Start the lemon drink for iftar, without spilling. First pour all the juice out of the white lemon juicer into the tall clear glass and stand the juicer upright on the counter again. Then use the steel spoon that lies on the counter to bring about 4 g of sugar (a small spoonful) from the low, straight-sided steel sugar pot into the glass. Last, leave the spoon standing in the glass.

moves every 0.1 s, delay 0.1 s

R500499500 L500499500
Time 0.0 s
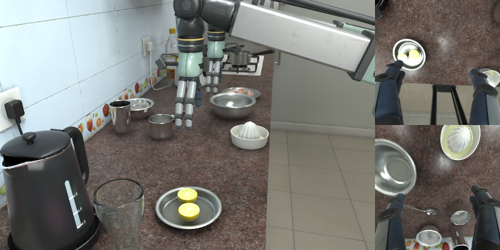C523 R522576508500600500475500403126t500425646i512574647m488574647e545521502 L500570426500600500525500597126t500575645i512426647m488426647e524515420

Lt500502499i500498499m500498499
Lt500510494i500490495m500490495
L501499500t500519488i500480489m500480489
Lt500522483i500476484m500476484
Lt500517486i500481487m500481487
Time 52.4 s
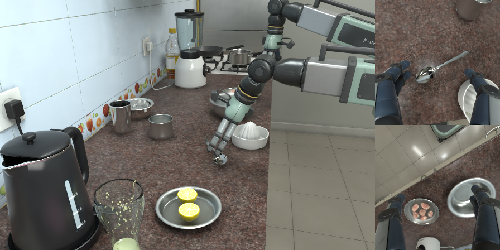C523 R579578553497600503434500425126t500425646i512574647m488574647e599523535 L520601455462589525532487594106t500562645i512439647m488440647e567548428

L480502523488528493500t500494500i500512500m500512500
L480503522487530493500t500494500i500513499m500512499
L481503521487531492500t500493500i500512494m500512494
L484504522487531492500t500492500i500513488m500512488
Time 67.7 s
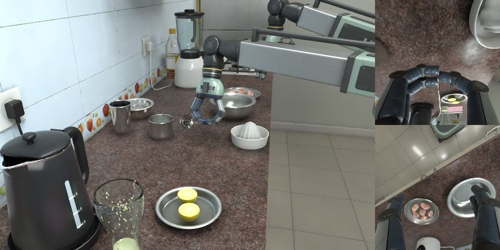C523 R579578553497600503434500425126t500425646i512574647m488574647e599523535 L511600474485593467585495448000t500508629i512495630m488496630e539544478

L494491494484525498500
L493491494484524498500
L493491494484524497500
L493491494483524497500
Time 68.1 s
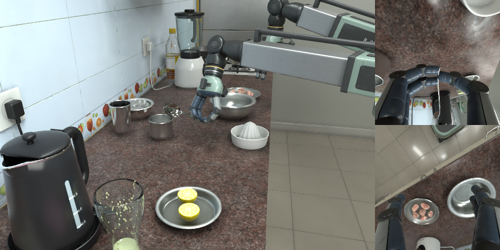C523 R579578553497600503434500425126t500425646i512574647m488574647e599523535 L509597471476587456565481426000t500508629i512495630m488496630e542545482

L492491495483523496500
L492491496482523496500
L491491496482523496500
L491491496482523495500
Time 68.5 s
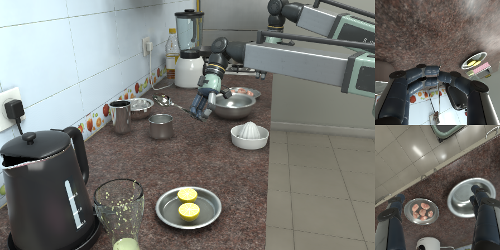C523 R579578553497600503434500425126t500425646i512574647m488574647e599523535 L506594469466578448540462417000t500508629i512496630m488496630e545547484

L491490496482522495500
L490489497481521495500
L490489497481521495500
L489489497480520494500
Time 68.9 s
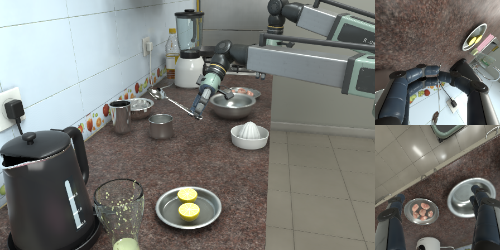C523 R579578553497600503434500425126t500425646i512574647m488574647e599523535 L502590468455568442514442420000t500508629i512496630m488495630e548549486

L489489497480520494500
L489489498479520494500t500485488i500510495
L489488498479520494500
L488488499479519494500
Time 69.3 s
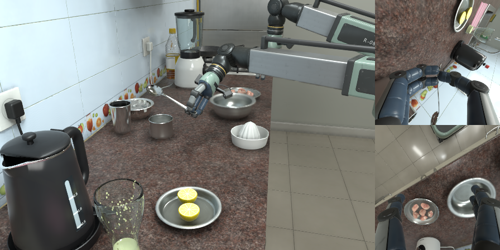C523 R579578553497600503434500425126t500425646i512574647m488574647e599523535 L498586467444557439491423436000t500508629i512496630m488495630e550551487

L488488499479519494500
L488488499478518494500
L488488500478518494500
L488488500478518494500
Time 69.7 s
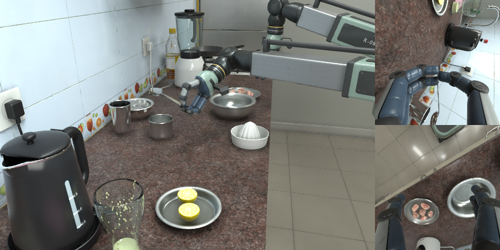C523 R579578553497600503434500425126t500425646i512574647m488574647e599523535 L493582467434546440472411463000t500508629i512496630m488495630e551554486

L488487500478517494500
L488487499477517494500
L488487500477516494500
L488488500476516495500
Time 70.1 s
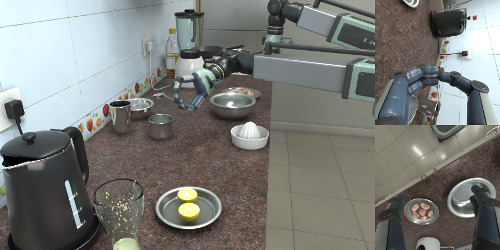C523 R579578553497600503434500425126t500425646i512574647m488574647e599523535 L488578467425535444460408496000t500508629i512496630m488495630e552555484

L488487500476516495500
L488487500476515495500
L488487500477514495500
L489488500478514495500
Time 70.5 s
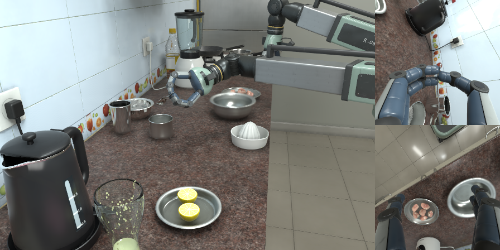C523 R579578553497600503434500425126t500425646i512574647m488574647e599523535 L484573468417525451457415531000t500508629i512496630m488495630e553557480

L490489500481512496500
L493491500484510497500
L495494500490506499500
L498497499495503500500
